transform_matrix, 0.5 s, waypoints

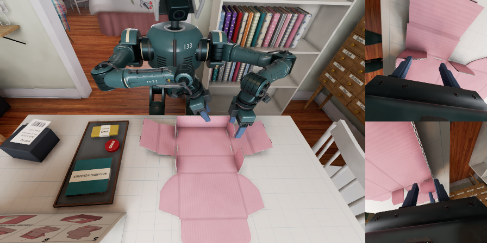R 425 132 105, -2 47 -88, -99 11 8, 40. L 476 241 81, -1 0 -100, 100 5 -1, 70. Base. Camera 902 3 584, -67 4 -74, 3 100 3
right matrix: -0.132 -0.991 -0.019 0.425 -0.877 0.108 0.468 0.132 -0.462 0.079 -0.883 0.105; gripper: 0.040
left matrix: -0.047 0.999 -0.010 0.476 0.999 0.047 -0.005 0.241 -0.004 -0.011 -1.000 0.081; gripper: 0.070
base: 0.000 0.000 0.000

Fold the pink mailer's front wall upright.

right matrix: 0.034 -0.999 -0.025 0.408 -0.885 -0.042 0.465 0.135 -0.465 0.006 -0.885 0.103
left matrix: -0.049 0.999 0.005 0.477 0.999 0.049 -0.003 0.242 -0.003 0.005 -1.000 0.075
